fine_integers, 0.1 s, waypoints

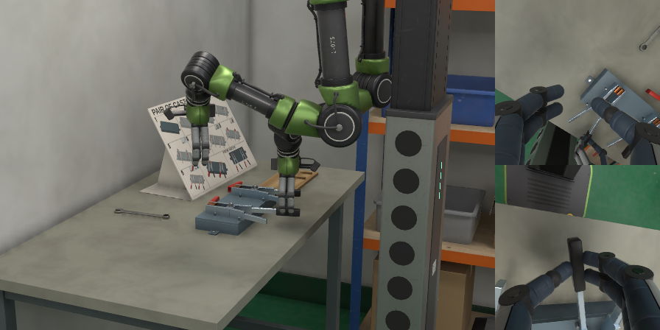R 208 49 856, -8 22 -97, -25 94 24, 9, tips 0 -13 144, 12 13 146, -12 13 145. L 379 228 1024, 0 0 -100, 55 -83 0, 32, tips 0 25 145, 12 -24 147, -12 -24 147. Base. Camera -480 1904 1549, 38 -88 -28, -92 -40 0
20783,4908,85559,4073,-30433,-3629,852,0,-1286,14409,1152,1280,14558,-1152,1272,14543,37911,22836,102443,-30065,-9043,23,3152,0,2460,14521,1151,-2385,14698,-1152,-2420,14683,0,0,0

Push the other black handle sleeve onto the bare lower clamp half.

24367,5903,85554,4014,-30479,-3557,0,0,414,13609,1152,-141,13936,-1152,-136,13936,37966,22860,102418,-30078,-9000,10,3224,0,2466,14516,1151,-2432,14704,-1152,-2450,14734,-4,-6,1
